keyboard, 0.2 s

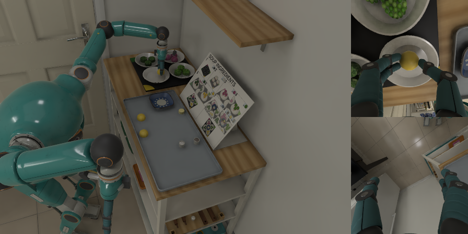R -114 727 399, 0 100 0, 15 0 99, 126, tips 0 -75 146, 12 74 147, -12 74 147. L -17 967 1394, 0 100 1, 7 1 -100, 35, tips 0 26 145, 12 -25 146, -12 -26 147. Base. Camera 1039, 5 69 72, 100 -7 0

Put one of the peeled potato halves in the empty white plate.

L> f5 x15
